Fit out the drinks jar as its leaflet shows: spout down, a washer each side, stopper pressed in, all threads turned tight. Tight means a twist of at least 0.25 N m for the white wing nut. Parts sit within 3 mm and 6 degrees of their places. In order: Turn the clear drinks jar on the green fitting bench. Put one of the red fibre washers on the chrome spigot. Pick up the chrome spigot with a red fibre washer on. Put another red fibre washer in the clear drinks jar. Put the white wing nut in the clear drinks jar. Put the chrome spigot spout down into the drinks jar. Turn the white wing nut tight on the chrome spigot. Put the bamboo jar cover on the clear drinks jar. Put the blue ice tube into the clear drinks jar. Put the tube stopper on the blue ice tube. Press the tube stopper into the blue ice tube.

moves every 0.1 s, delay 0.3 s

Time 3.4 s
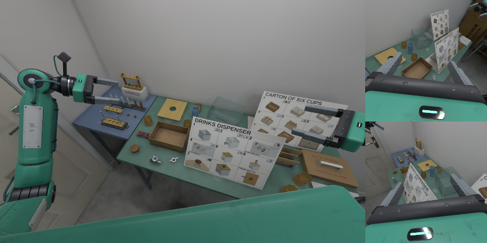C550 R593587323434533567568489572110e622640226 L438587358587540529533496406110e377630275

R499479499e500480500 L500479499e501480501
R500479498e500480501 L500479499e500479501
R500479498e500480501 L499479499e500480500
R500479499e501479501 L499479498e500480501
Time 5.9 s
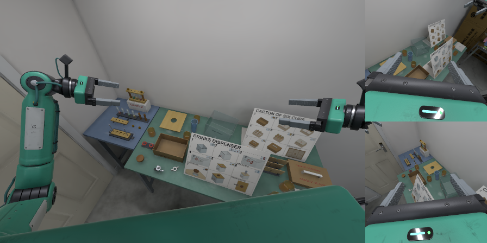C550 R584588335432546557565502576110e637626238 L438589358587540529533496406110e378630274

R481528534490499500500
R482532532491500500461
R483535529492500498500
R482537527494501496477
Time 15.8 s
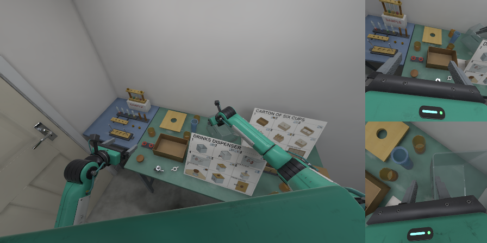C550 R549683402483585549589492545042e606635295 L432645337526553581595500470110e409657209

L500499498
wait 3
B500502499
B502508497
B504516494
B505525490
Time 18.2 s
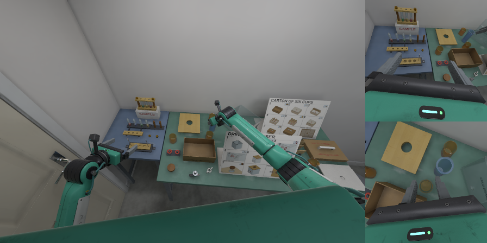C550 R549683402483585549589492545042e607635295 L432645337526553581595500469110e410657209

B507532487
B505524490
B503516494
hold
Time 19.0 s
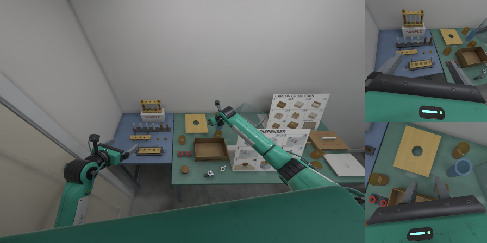C550 R550683402483585549589492545042e608635295 L432645337526553581595500469110e411657209

hold
L508507504502503500500
L520515510505507501500
L530523514506510501500
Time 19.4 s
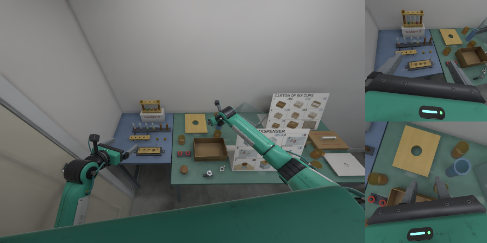C550 R549683402483585549589492545042e606635295 L432645337526553581595500469110e409657209

L535529516506511501494
L536532515505512502500
L537532513504512502478
L537533511503511501500
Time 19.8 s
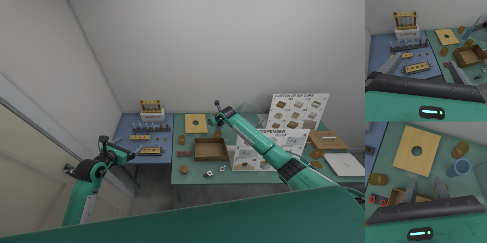C550 R549683402483585549589492545042e606635295 L442653343534548581591504459108e410657211

L538534510503511501478
L538534509502511501500
L538533509501511501485
R500499499 L538533510501511501500
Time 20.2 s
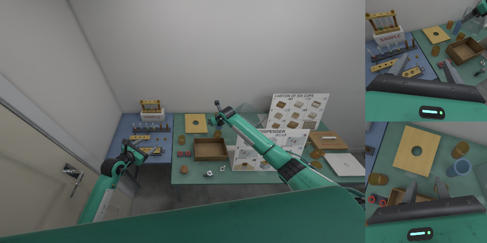C550 R549683402483585549589492545042e606635295 L459668348547545576583509444072e409658217

L538533510500511501500
L539532510498511501500
L539532510497511501500
L539533511496511500500
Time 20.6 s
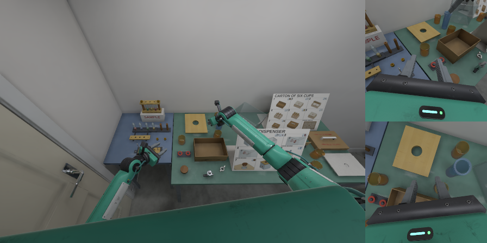C550 R549683402483585549589492545042e606635295 L473682352556544570573512433046e409659226

L538533512495512500500
L537532512493513501500
L535531512492513502500e527492548
L530526511493511502500e530492541
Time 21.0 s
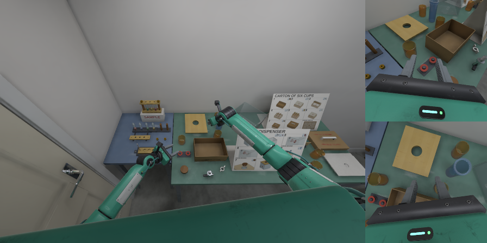C550 R549683402483585549589492545042e606635295 L490697357566548558561509422046e411658243

L523519508494509503500
L511510504
L502502500499501501500
hold
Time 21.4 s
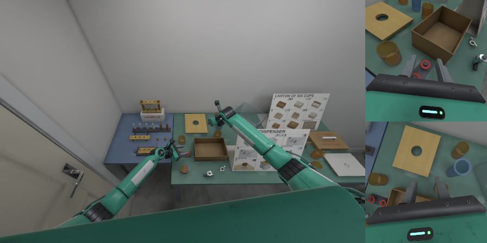C550 R549683402483585549589492545042e606635294 L506712364574555538544501410046e424654265

hold
hold
hold
L503510500
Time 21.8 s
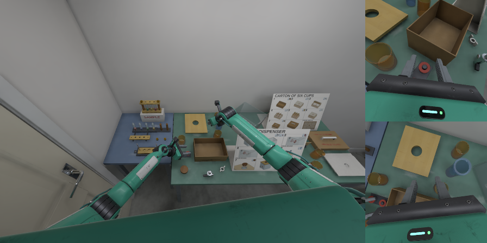C550 R549683402483585549589492545042e606635295 L508714364574557535542500409046e425654266

L505519500
L504520499
L502517499
L500514499
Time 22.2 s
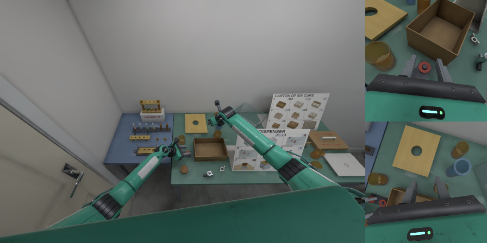C550 R549683402483585549589492545042e606635295 L509717365574557534542500409046e426654267

L500511499500500500500
L499507499
hold
hold
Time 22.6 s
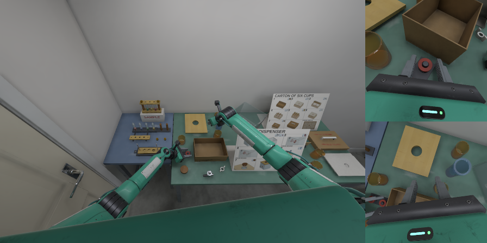C550 R549683402483585549589492545042e606635295 L510725365574557534542500409046e432653269

L499498498500500500483
hold
hold
hold
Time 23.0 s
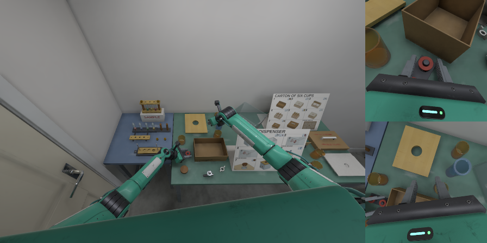C550 R549683402483585549589492545042e606635295 L510726365574557534542500409040e433653270

L499497499
L499489499500500500496
L499480499
L499477499
L499478499
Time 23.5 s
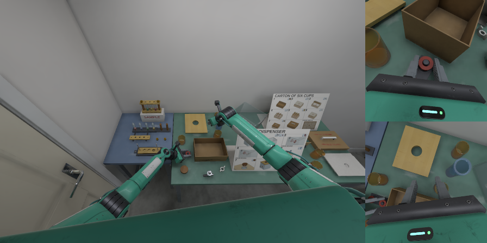C550 R549683402483585549589492545042e606635295 L510726365574557534542500409033e433653269

L499486499
hold
hold
L499499499
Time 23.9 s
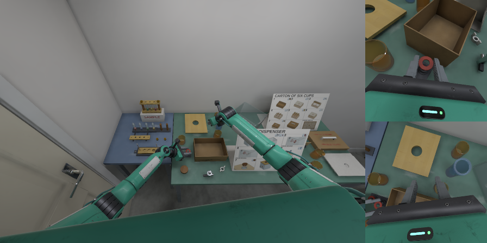C550 R549683402483585549589492545042e606635295 L510717365574558534542500409033e427653268

hold
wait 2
L498498499
hold
hold
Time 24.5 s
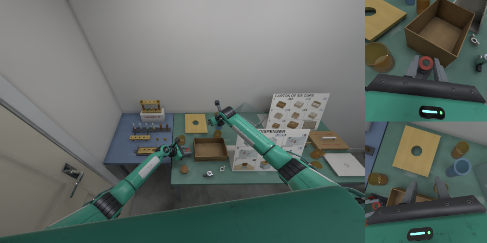C550 R549683402483585549589492545042e606635295 L510716365574557534542500409033e427653268

hold
L494496488499501502500
L490492475499503505500e481504485
L494489462499505505500e479506478
L503488454499506504500
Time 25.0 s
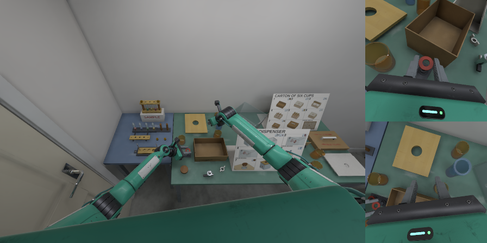C550 R549683402483585549589492545042e606635295 L510716365574557534542500409033e426653268

L513489452500507503500
L520489454500507500500
L525490456499508497500
L527492459500509496500
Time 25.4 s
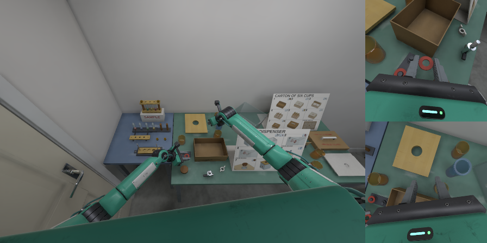C550 R549683402483585549589492545042e606635295 L508712350572563529536501407033e417656259

L522495464501509495500
L514497471501508494500
L506498483500505496500
L501498494
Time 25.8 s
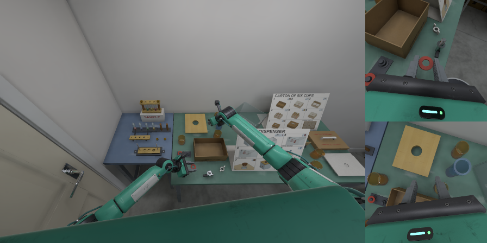C550 R549683402483585549589492545042e606635295 L519708330576562520525500403033e415657251

hold
hold
hold
L513501502
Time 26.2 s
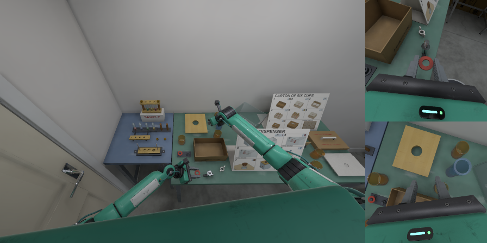C550 R549683402483585549589492545042e606635295 L523708323581558514517500401033e415658249

L526503504e526503509
L531503505e530502510
L531503505500500500500e529501511
L529504505
L525505504
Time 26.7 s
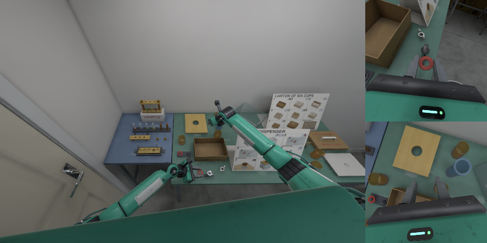C550 R549683402483585549589492545042e606635295 L529708324581557514517500401033e420658251

L515507502
L505510500
L500511499
L499510499
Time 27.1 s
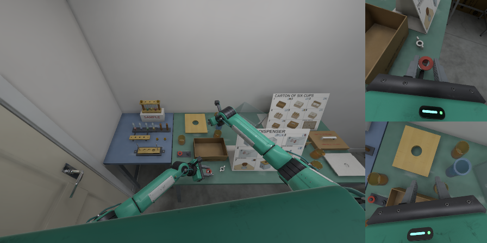C550 R549683402483585549589492545042e606635295 L541711326581557514517500401033e432659255

L499512498
L500513498
L500507499
L499501499
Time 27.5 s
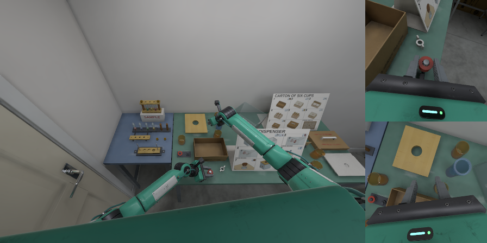C550 R549683402483585549589492545042e606635295 L543716327581557514517500401033e434658256

hold
hold
R495500487501498502500 L499499499500500500511
R490502473502496505500
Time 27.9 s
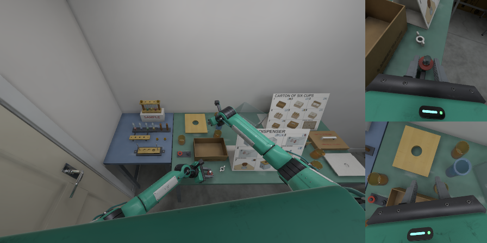C550 R549683402483585549589492545042e606635295 L543719327581558514517500401033e436658256

R485503463504493508500
R483504457505490510500
R483505458505489510500
R485504463505488511500 L499498499
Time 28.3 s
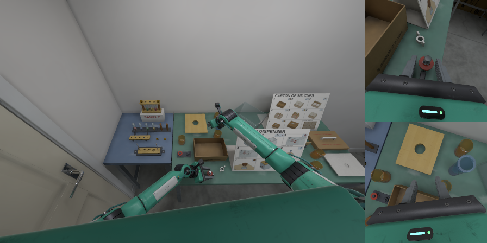C550 R546684394476583550587496548042e611637286 L543719326581558514517500401044e436658256

R486504467505488511500 L493492499
R488505469505488511500 L488485498
R488505469507489512500 L485483497
R490505469508491512503 L483483497499500500500
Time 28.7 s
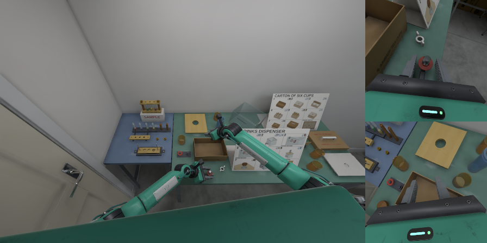C550 R540686379458575551579503561042e618637277 L543719327581558514517500401044e435658256

R493505470509494513500 L474489500496499504500
R496505472510498513500 L465495504492499507500e481496505
R499506475511504511500 L460498507489501502500e480495507
R500506477510508509500 L461500506490502496500
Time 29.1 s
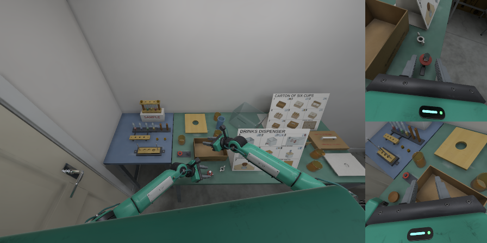C550 R535689366438561549567509574045e626633268 L537713326580558513517499401044e428658254

R499504479506508505500 L469500501496502495500
R500503482503507502500 L478499495502501496500
R502505481502507500500 L482499492505500497500
R502504484502507500500 L482500492506500498500
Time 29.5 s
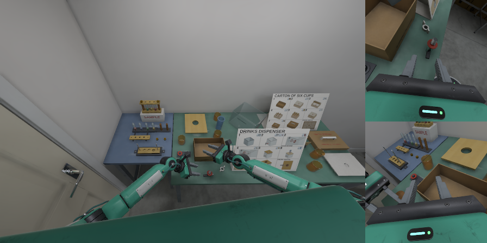C550 R534692354432540561569509571045e629633256 L519712329579561504516485403044e416656255

R501505483502507499500 L483500492506500499500
R502507478500509497500 L482500491506499500500
R504510470497511494500 L482500487507499501500
R505511466495512492500 L487499489506499501500
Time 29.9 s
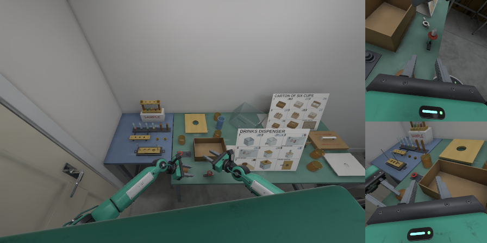C550 R536694348438538568576508565045e621641240 L512712327581558507515490402044e411657251

R506513467493512491500 L494499494
R506514473492510492500
R506512482492507494500
R504507490494504496500
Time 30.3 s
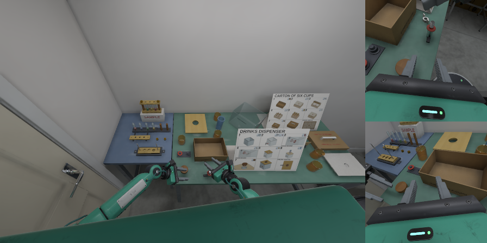C550 R538698336452545575585503552045e596649211 L505712322581557514517500401044e405656244

R501502496
R500500498
hold
hold
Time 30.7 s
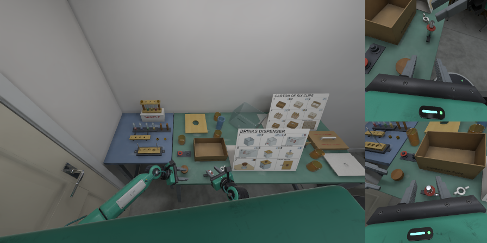C550 R541703328465557574591500542045e575650198 L505712322581557514517500401044e405656244

L500500499
hold
R499499500 L501500499
L501500499
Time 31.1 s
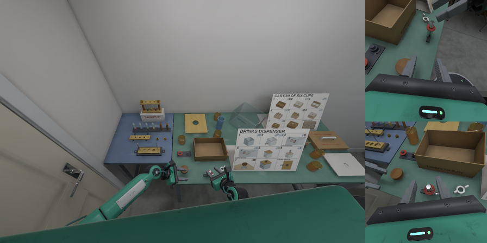C550 R541703327466557574591500542045e574649197 L505712322581557514517500401044e405656244

L501500499
R500500499
hold
R500503500
R501513502
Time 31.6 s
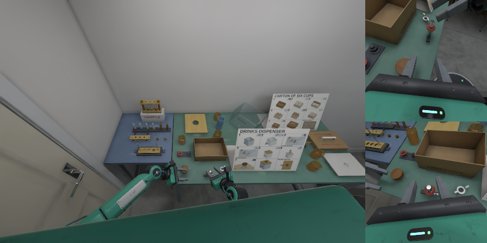C550 R541703328466557574591500542045e574650198 L506713322581557514517500401044e405656244

R501521504
R501522503
R500517500
R500508498
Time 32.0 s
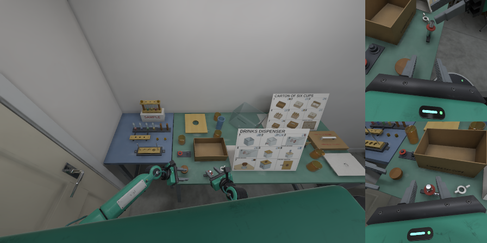C550 R541708329466557574591500542045e576651200 L506713322581557514517500401044e405656244

hold
hold
R500499499500501500460
R500499500500501500460
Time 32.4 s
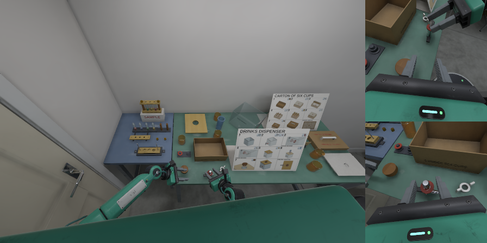C550 R541714329466557574591500542045e577651202 L505713322581557514517500401044e405656244

R500499500500500500461
hold
R500499499
hold
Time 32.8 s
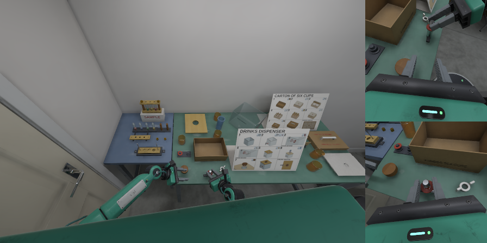C550 R541714329466557575591500541017e576651202 L505713322581557514517500401044e405656244

R500496499
R500487499
R500480499
R499477499
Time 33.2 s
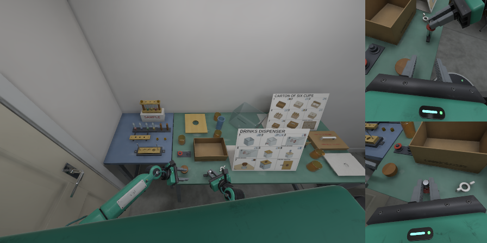C550 R541714329466557574591500542014e576651202 L505713322581557514517500401044e405656244

R499480499e498498495
R500489499e501499498
hold
hold
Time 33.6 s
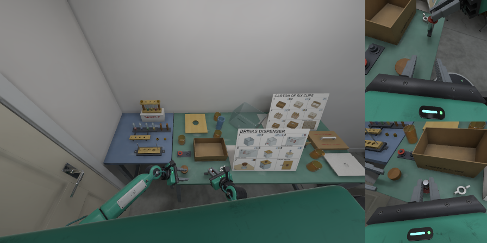C550 R541705329466557574591500542014e574651199 L506713322581557514517500401044e405656244

hold
R497496502502497503500 L501493502499502497500
R493493504505494506500 L503486506497504493500
R491490507506491509500 L506479510496505490500
R490488508505491512500 L508473513494506488504
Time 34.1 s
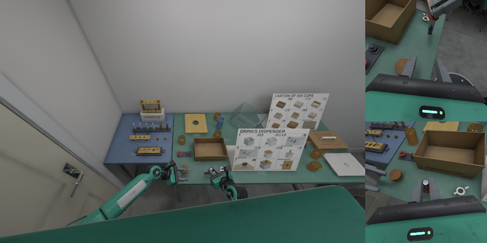C550 R541704329466557574591500542014e574650199 L505712322581557514517500401044e405656244

R490484509504492514500 L507469515494507487500
R490482510501494516500 L505467516494507487505
R493482509498497517500 L505466516494507487500e515498522
R495482507495500516500 L505465516494507487500
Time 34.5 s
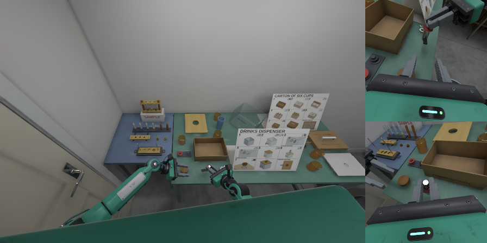C550 R537700332451546574585508552014e595649208 L508704327589546504509491401045e407656250

R498484506493502515500 L506465516494507487500
R499484504493502515500 L506466516494507487500
R502486503492503514500 L506472515495506489500
R503486503491503514500 L505479513497505492500
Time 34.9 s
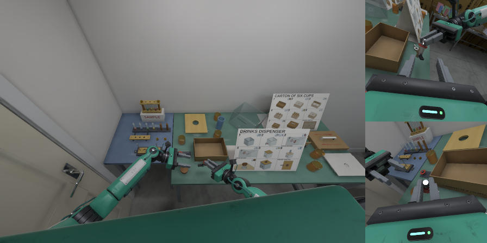C550 R533692336437534570578530555014e620640229 L510689334596527491496481402050e412654259

R501484503491503515500 L502488506
R501483504492504514500 L500495500500500499500
R500482505492505513500 L499498498500500499500
R499481505492506514500
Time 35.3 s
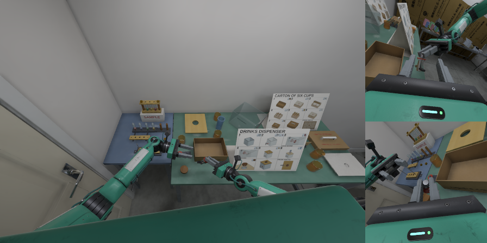C550 R533686338433528569571553546014e634629247 L513677341597511480483475405050e418652269

R499481505493509513500
R499483504493511512500
R497484501494512511500e491511485
R496487499495513509500
